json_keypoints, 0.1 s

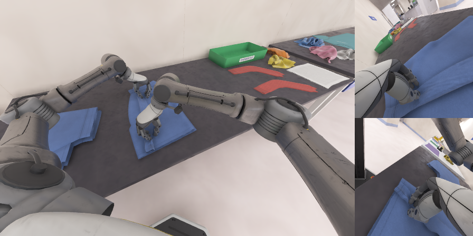R 417 251 22, 4 -5 -100, -71 70 -7, 11, tips 16 37 134, 25 64 135, 7 64 135, -11 65 132. L 653 425 21, 0 0 -100, -72 70 0, 12, tips 16 -37 134, 25 -65 136, 7 -65 136, -11 -65 132. Base. Head 20 46. Camera 130 30 486, 65 24 -72, 34 -94 0
{"right": {"points": [412.0, 256.6, 141.7, 428.3, 239.7, 23.0, 406.2, 261.7, 20.9], "thumb": [16.3, 36.6, 134.1], "index": [24.9, 64.0, 135.4], "middle": [6.6, 64.2, 135.1], "ring": [-11.0, 65.4, 131.6]}, "left": {"points": [653.7, 424.5, 141.2, 642.1, 436.0, 21.3, 664.9, 413.7, 21.2], "thumb": [16.2, -36.7, 134.3], "index": [24.7, -64.7, 135.6], "middle": [6.6, -64.9, 135.7], "ring": [-11.3, -65.4, 131.6]}, "base": [0.0, 0.0, 0.000], "head": [0.350, 0.800]}

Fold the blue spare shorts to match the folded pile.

{"right": {"points": [412.6, 256.7, 138.5, 431.1, 237.5, 20.1, 405.1, 263.3, 17.6], "thumb": [16.3, 33.6, 134.1], "index": [24.8, 68.3, 135.3], "middle": [6.6, 70.2, 136.1], "ring": [-11.0, 67.4, 131.6]}, "left": {"points": [653.8, 425.2, 139.8, 641.4, 437.3, 19.9, 665.7, 413.5, 19.8], "thumb": [16.2, -34.7, 134.3], "index": [24.7, -66.7, 135.6], "middle": [6.6, -66.9, 135.7], "ring": [-11.3, -67.4, 131.6]}, "base": [0.1, -0.1, 0.000]}
